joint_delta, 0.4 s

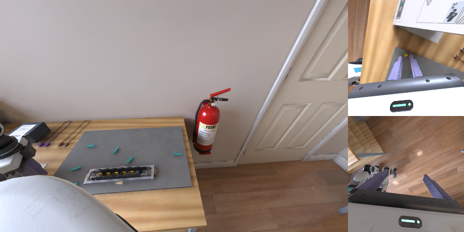R joints -10 109 28 117 -65 97 -145, 341 -377 294, 0 0 -100, 0 -100 0, 128. L joints 73 135 -102 108 95 -63 126, 77 624 68, 0 0 -100, 42 91 0, 26. Torso joints 337. Base. Head 31 37. Camera 144 45 560, 68 42 -60, 52 -85 0

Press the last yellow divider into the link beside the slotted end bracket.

L497493489496498514575500 B500500500
